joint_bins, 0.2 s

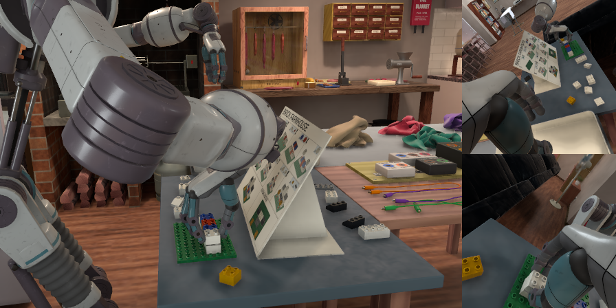R joints 20 70 -30 126 88 -101 -121, 294 -367 832, -1 -1 -100, -97 24 0, 25, tips 21 35 153, 33 80 155, 10 80 154. L joints 80 68 -55 109 112 -78 -52, 581 297 1107, 0 0 -100, -1 100 0, 46, tips 21 -25 153, 33 -91 155, 9 -91 154. Torso joints 513. Base. Camera -4 -1130 1224, 40 88 -26, 91 -42 -2

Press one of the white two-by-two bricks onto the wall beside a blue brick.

128 126 127 125 126 128 126 22 128 128 128 128 128 128 128 128 128 128 127 128 128 128 128 128 99 128 128 128 128 128 128 128 128 128 128 128 128 128
